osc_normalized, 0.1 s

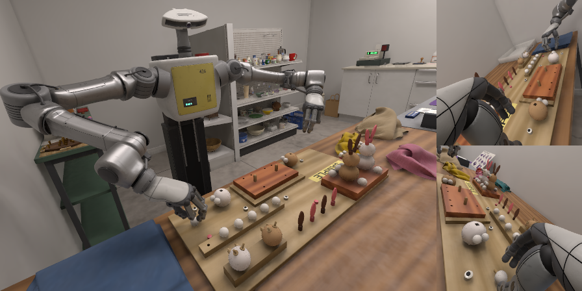R 592 -300 53, -3 24 -97, 73 66 14, 30, tips 15 27 134, 26 74 135, 7 74 136, -11 43 71. L 531 275 139, 1 -26 -97, -71 67 -19, 44, tips 14 -21 134, 26 -81 135, 7 -81 135, -11 -43 72. Base. Camera 1024 -452 441, -79 47 -39, 55 83 -9

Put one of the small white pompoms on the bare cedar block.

[0.008, -0.002, -0.005, 0.040, 0.058, -0.065, 0.41, 0.000, 0.000, 0.000, 0.000, 0.000, 0.000, 0.000, 0.000, 0.000, 0.000, 0.000, 0.000, 0.000, 0.000, 0.000, 0.000, 0.000, 0.000, 0.14, 0.000, 0.000, 0.000, 0.000, 0.000, 0.000, 0.000, 0.000, 0.000, 0.000, 0.000, 0.000, 0.000, 0.000, 0.000]
